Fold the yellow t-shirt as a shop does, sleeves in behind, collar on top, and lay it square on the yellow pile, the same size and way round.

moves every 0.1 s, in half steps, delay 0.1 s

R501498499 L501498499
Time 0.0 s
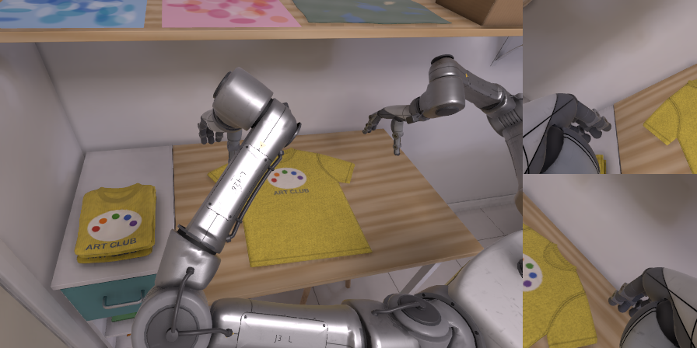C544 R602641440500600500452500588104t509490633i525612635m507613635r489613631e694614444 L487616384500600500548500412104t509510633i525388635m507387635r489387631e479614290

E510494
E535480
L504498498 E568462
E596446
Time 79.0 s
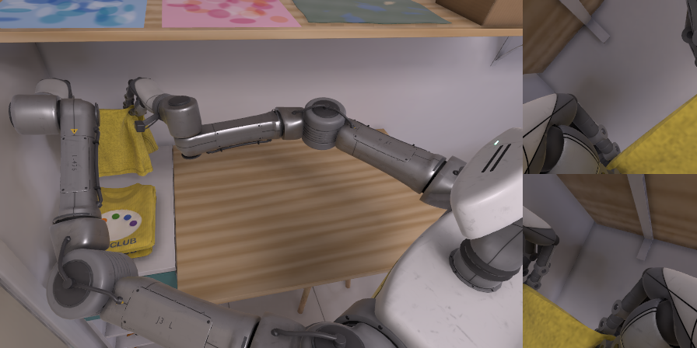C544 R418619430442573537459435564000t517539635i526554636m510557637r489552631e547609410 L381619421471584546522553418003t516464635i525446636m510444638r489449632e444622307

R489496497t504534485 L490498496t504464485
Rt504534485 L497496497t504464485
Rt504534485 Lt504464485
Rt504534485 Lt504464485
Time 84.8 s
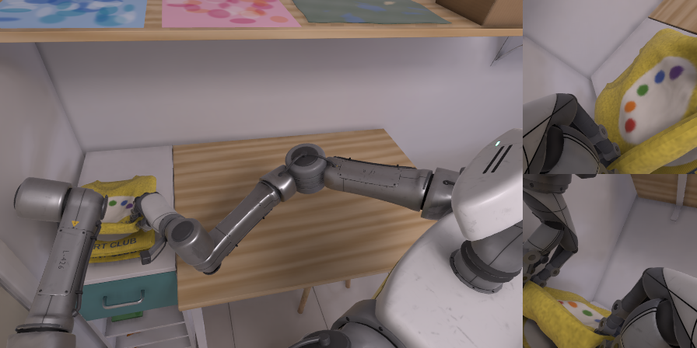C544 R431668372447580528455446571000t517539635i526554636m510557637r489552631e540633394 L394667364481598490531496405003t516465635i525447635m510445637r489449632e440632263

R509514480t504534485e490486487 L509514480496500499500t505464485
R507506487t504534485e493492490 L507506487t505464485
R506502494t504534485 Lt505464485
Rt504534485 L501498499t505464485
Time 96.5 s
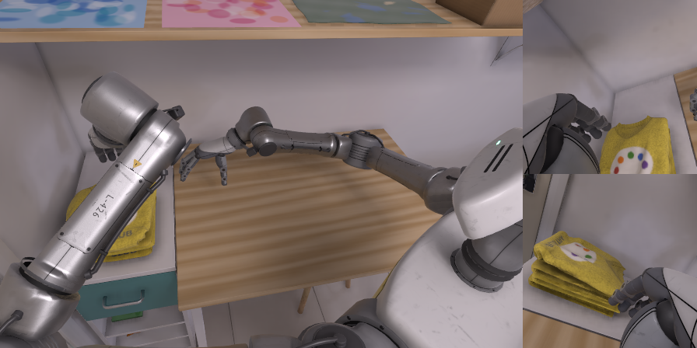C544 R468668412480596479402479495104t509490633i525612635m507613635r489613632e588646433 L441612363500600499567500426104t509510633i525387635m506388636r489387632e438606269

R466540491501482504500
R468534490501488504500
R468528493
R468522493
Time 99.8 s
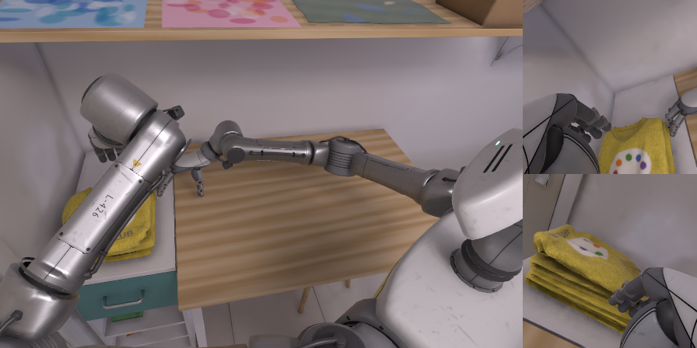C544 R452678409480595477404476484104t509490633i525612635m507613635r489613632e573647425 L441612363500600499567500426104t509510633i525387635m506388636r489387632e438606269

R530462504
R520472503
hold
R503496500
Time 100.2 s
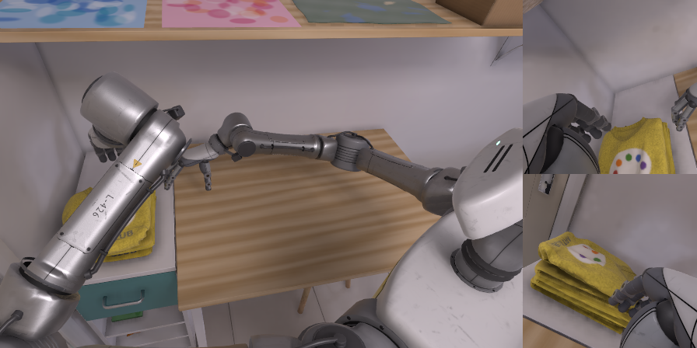C544 R457672410480595477404476484104t509490633i525612635m507613635r489613632e578645429 L441612363500600499567500426104t509510633i525387635m506388636r489387632e438606269

hold
hold
hold
R493482484501500501500
R482466470504502501500
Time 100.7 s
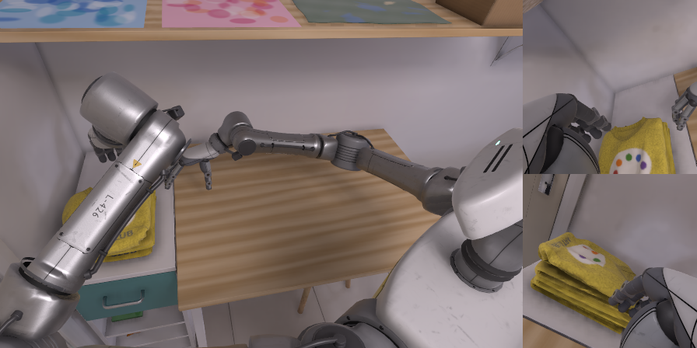C544 R457672410481595477404477484104t509490633i525612635m507613635r489613632e578644429 L441612363500600499567500426104t509510633i525387635m506388636r489387632e438606269

R473460462506502500500
R472466463506502500500
R471476464504500501500
R469488469504502501500
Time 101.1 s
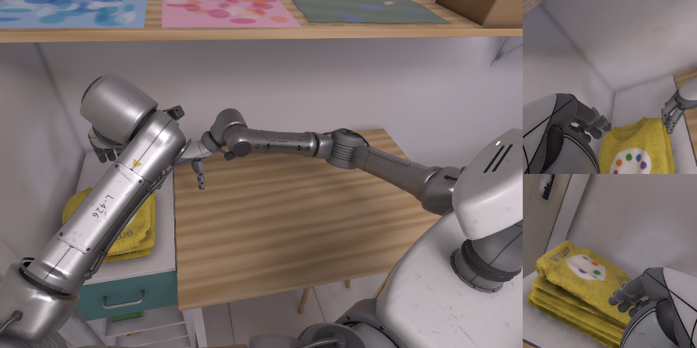C544 R452666404480596480404477484104t509490633i525612635m507613635r489613632e572641427 L441612363500600499567500426104t509510633i525387635m506388636r489387632e438606269

R463496469504502501500
R459500470506502503500
R458500469
R461500471504502501500
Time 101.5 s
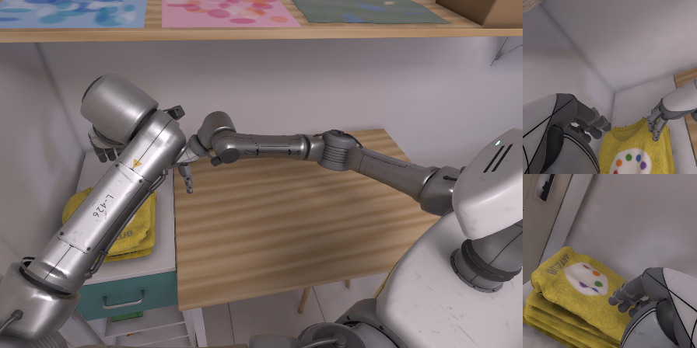C544 R444665398479596483404477484104t509490633i525612635m507613635r489613632e564639421 L441612363500600499567500426104t509510633i525387635m506388636r489387632e438606270

R466502477504502501500
R473504481506502503500
R479514484
R485522487504500501500
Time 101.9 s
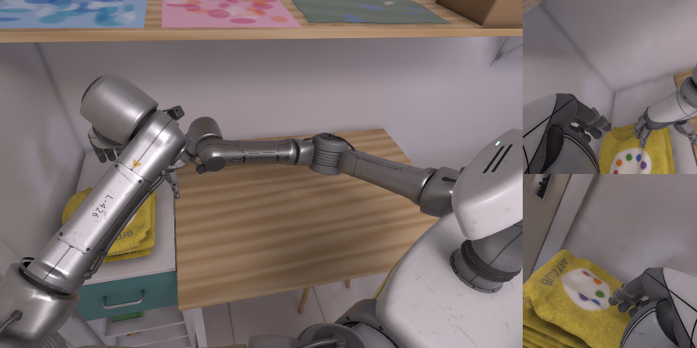C544 R436665393479597486404477485104t509490633i525612635m507613635r489613632e557638416 L441612363500600499567500426104t509510633i525387635m506388636r489387632e438606270

R493528493
R499528496
R501528499
R503524500
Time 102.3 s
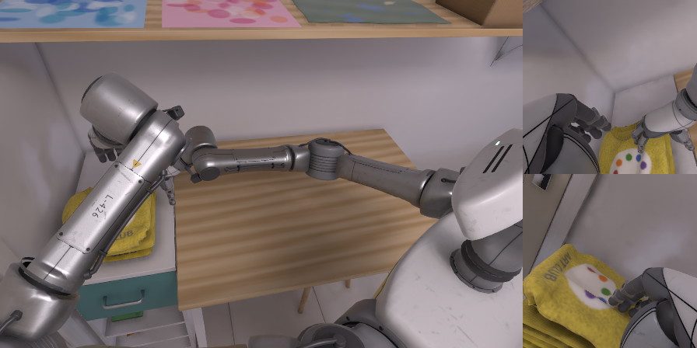C544 R434671391478597488404477484104t509490633i525612635m507613635r489613632e555640413 L441612363500600499567500426104t509510633i525387635m506388636r489387632e438606270

R504514501
R506504503
R508498506
R511498506
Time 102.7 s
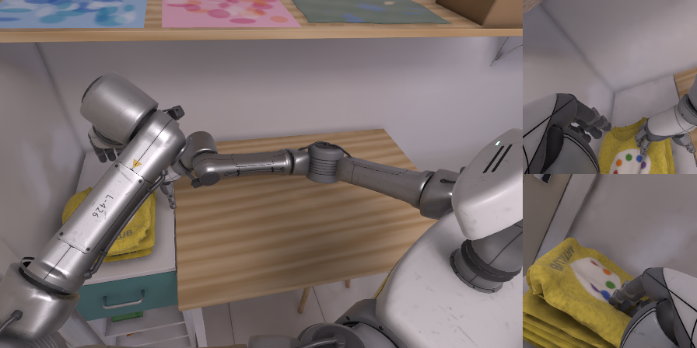C544 R434675391478597488404477484104t509490633i525612635m507613635r489613632e556643412 L441612363500600499567500426104t509510633i525387635m506388636r489387632e438606270

R511498509
R510498507
R510498507
R510498504
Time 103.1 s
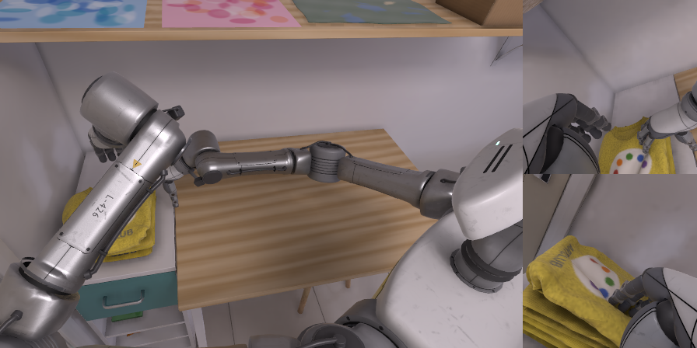C544 R435675393478597488404476484104t509490633i525612635m507613635r489613632e557643413 L441612363500600499567500426104t509510633i525387635m506388636r489387632e438606270

R508498506
R507496504
hold
hold
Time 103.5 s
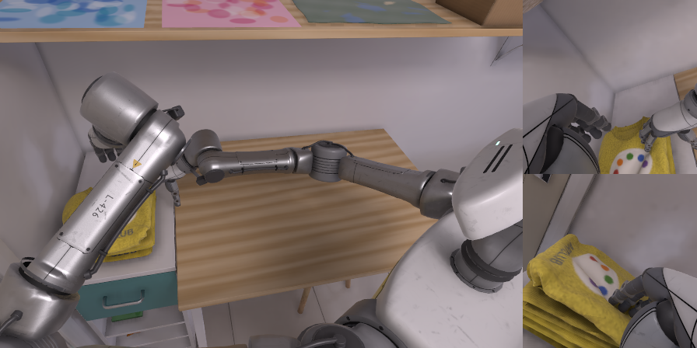C544 R436675394478597488404476484104t509490633i525612635m507613635r489613632e558643414 L441612363500600499567500426104t509510633i525387635m506388636r489387632e438606270

R503498500
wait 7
Lt501494502i500496499m500498500
Lt506463505i501483492m500487498r499495498
Lt513425496i503469481m499471493r498485495
Lt519401472i503464473m499459483r495469485
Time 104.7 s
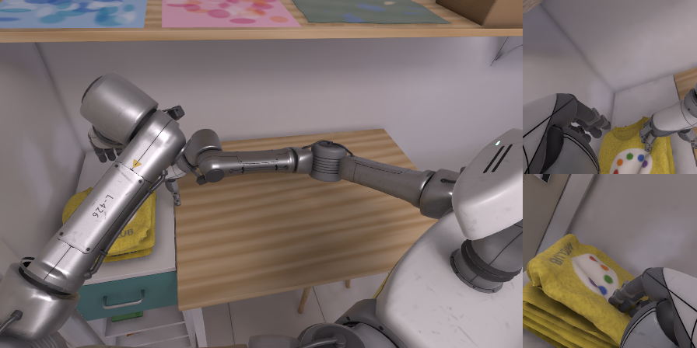C544 R436675394478597488404476484104t509490633i525612635m507613635r489613632e558643414 L441612363500600499567500426101t510500636i525382633m506384635r488386631e438606270

Lt516421464i503474479m498465481r494471484
Lt510455470m499477483r495474480
Lm499489490
Li501499499m500499499
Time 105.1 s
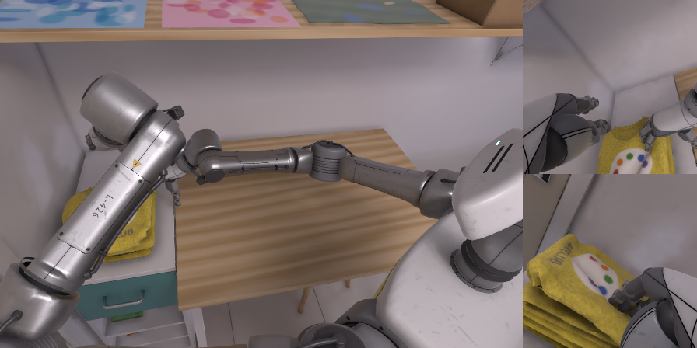C544 R436675394478597488404476484104t509490633i525612635m507613635r489613632e558643414 L441612363500600499567500426040t529401607i528351611m505340616r482352614e438606270

Lt500501500i501508507m500538522r500513511
Lt498510502i502518514m500597514r503565524
Lt497515500i503520514m501614466r507607494
Lt498515499i502520511m501577435r507594447
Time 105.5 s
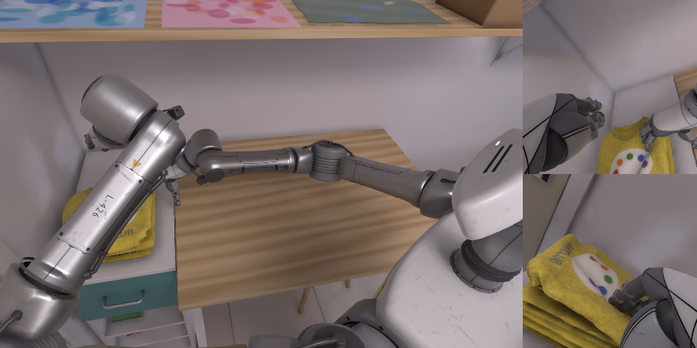C544 R436675394478597488404476484104t509490633i525612635m507613635r489613632e558643414 L441612363500600499567500426012t530398603i529361620m504380635r482366623e438606270

Lt499509499i501512505r505548434
Lt499505499i500509503m500501478
Lt500502498i500499498
Lt500501499
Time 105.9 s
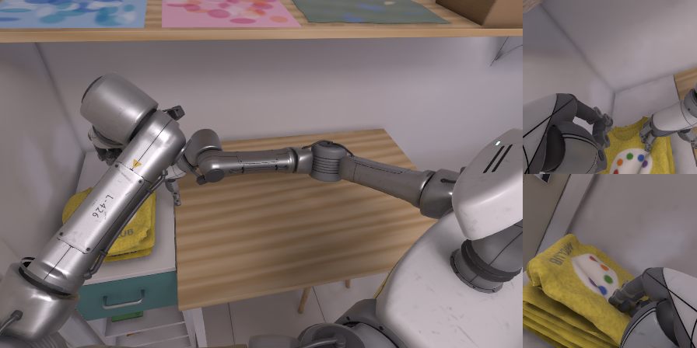C544 R436675394478597488404476484104t509490633i525612635m507613635r489613632e558643414 L441612363500600499567500426000t527413603i531385634m505457572r489459566e438606270

Lt500500499i501495497m500500498
Li501496497
Li501496497
Li500496497
Li500496497
Li500496497
R503492500 L494508500501494501500i501496497
R503478500 L476528501501480501500i501496497
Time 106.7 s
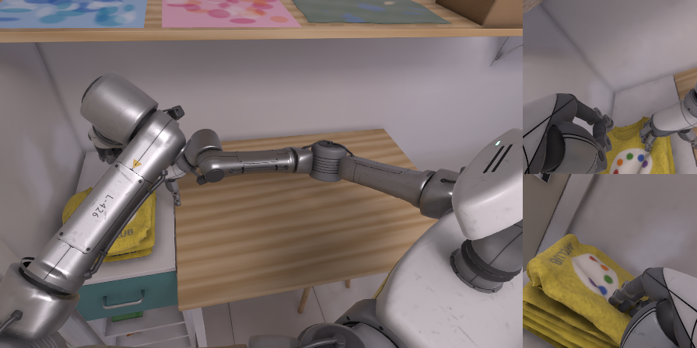C544 R436675394478597488404476484104t509490633i525612635m507613635r489613632e558643414 L441612363500600499567500426000t527415603i530386634m505456571r489459564e438606270

R503468500 L459546504501468501500i501496497
R504470499e497478506 L453554507501464501500i500496497
R510478499 L455554508500466503500i500496497
R520482497501498501500 L456552507500466503500i500496497
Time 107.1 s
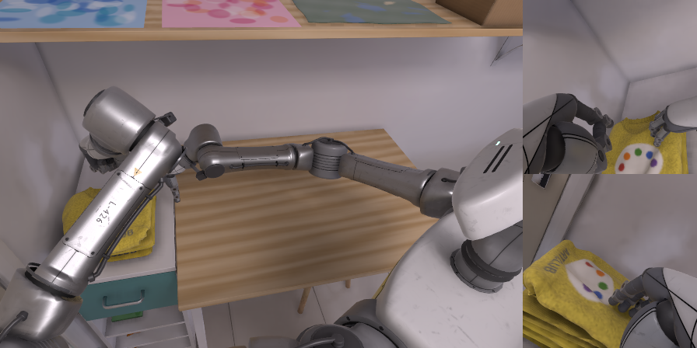C544 R436670394478597488404476484104t509490633i525612635m507613635r489613632e558640415 L433620364500600500580501439000t527415603i531386634m505456571r489459564e438610270

R528488495 L458550508500466503500i501496497e497518517
R535492496500498500500 L457550511500466503500i501496497e500504514
R538494496 L457548511501466504500i501496497e500504517
R538494496 L457548511501466504500i501496497
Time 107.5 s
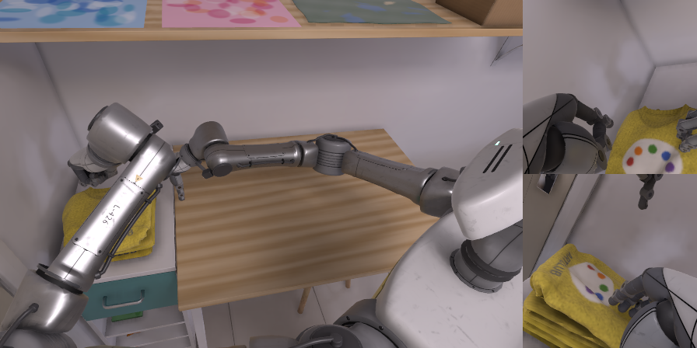C544 R441668394478597489404476483104t509490633i525612635m507613635r489613632e562641419 L424631366499600500592501460000t527415603i530386634m505456571r489459564e438613272

R534498495500498500500 L459546510500468503500i501496497
R531502495 L460546511500470503500i500496497
R531508495 L460542511500470503500i500496497
R531510495 L462540515500470503500i500496497
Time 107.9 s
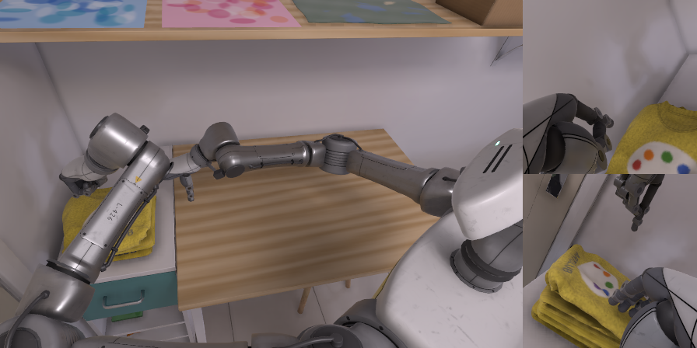C544 R448668393478597489405476482104t509490633i525612635m507613635r489613632e567643422 L414641368497600500598503482000t527415603i531386634m505456571r489459564e438617277

R527514496 L462538515501472504500i501496497
R523516497500498500500 L463538517501472504500i501496497
R516516496 L466536517500474503500i501496497
R510514499 L467534515500476503500i500496497
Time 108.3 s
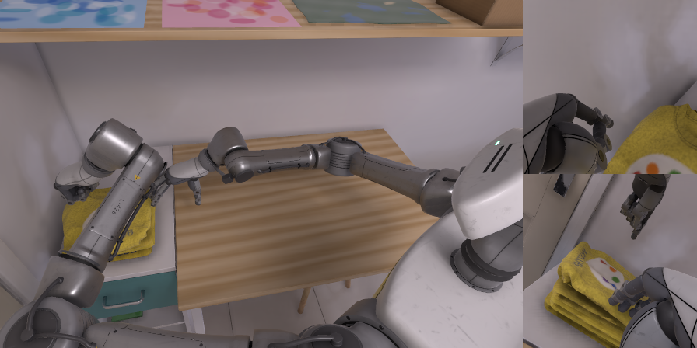C544 R453671392478597489405476482104t509490633i525612635m507613635r489613632e571646424 L406650371496600499600504503000t527415603i531386634m505456571r489459564e439622285

R506514500 L470532515500478503500i500496497
R503514500 L476532513500482503500i500496497
R501516499500498500500 L482532510500488503500i501496497
R500516497 L484532507501494501500i501496497e504508518
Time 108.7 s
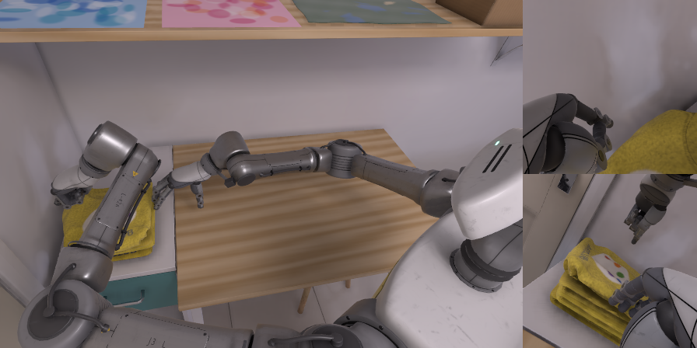C544 R454674392478597489405476482104t509490633i525612635m507613635r489613632e573649424 L399657374496600498598505518000t527415603i530385634m505456571r489459564e440626293

R497516497 L486532506501498501500i501496497e504510510
R496514499 L489530503i501496497
R497512497 L494526503i500496497
L499514501i500496497
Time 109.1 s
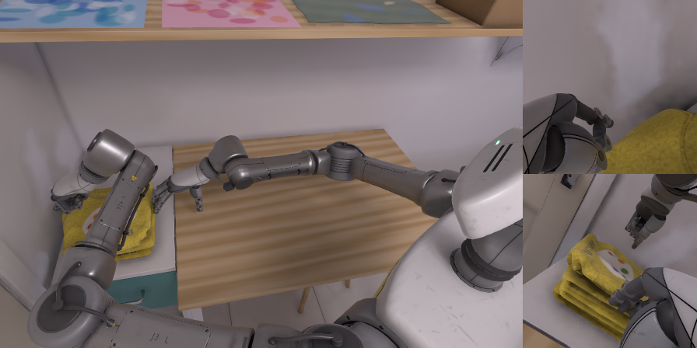C544 R453678392478597488405476481104t509490633i525612635m507613635r489613632e572650423 L395664375495600498598505521000t527415603i531386634m505456571r489459564e441628294

L503502500i500496497
Li501496497
Li501496497
L500500500i501496497
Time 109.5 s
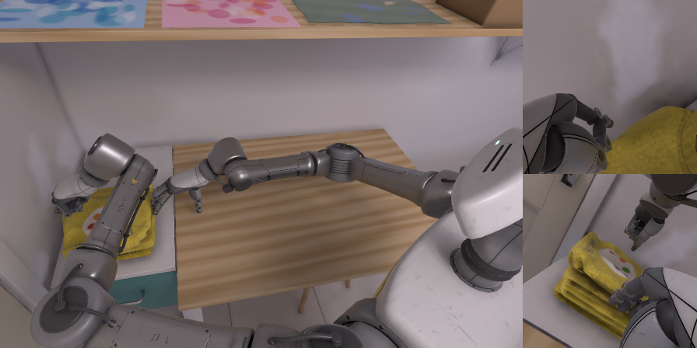C544 R452679392478597488405476481104t509490633i525612635m507613635r489613632e572651422 L395667376495600499598505521000t527415603i530385634m505456571r489459564e441629294

L494510497i501496497
L492518497i500496497
L494522497i500496497
L499522499i500496497
